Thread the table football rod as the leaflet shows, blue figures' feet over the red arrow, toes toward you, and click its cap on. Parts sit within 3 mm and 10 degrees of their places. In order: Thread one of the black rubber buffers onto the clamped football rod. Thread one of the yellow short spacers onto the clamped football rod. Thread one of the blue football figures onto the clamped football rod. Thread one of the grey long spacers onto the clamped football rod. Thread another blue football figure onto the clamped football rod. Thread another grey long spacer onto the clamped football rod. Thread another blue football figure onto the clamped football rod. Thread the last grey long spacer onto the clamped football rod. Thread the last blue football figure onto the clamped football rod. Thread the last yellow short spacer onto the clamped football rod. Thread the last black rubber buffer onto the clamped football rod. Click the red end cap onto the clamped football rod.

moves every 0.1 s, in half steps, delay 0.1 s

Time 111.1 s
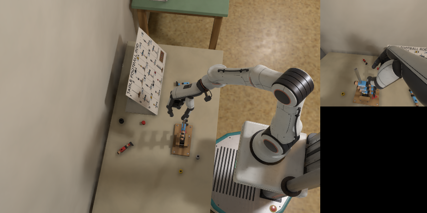C569 R499863377481584449407501537020t521537677i521596678m509562604r486557593l470556584e593735353

R392476453498532504500m500499502r500500501
R399488438498530504500
R413498434498528504500m500500501
R435506438499524506500
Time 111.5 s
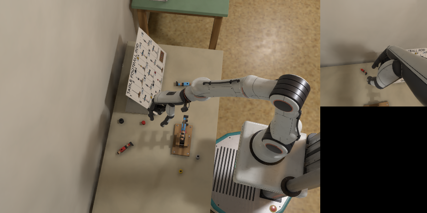C569 R476860366469583453417502556020t521537677i521596678m509561605r486557594l469556584e589735348

R458510446499520506500
R473514453498516504500
R483514461498514504500
R487516463498512501500
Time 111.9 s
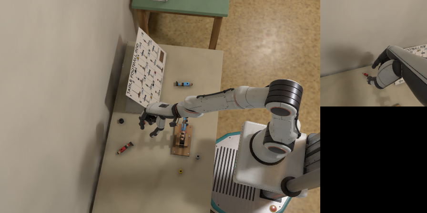C569 R468863356462581456425500566020t521537677i521596678m509562605r486557594l469556584e585736345

R491516465498510501500
R492516467499510503500
R496520466498512504500
R499522464497512502500
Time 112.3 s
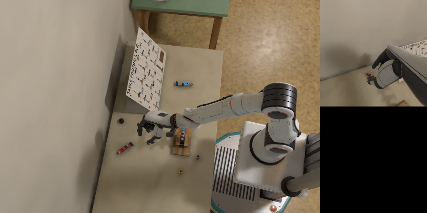C569 R466867349457580459431500572020t521537677i521596678m509562605r486557594l469556584e581737343

R504528461498514501500
R508532458498516501500
R517540454497520502500
R528550449498524504500
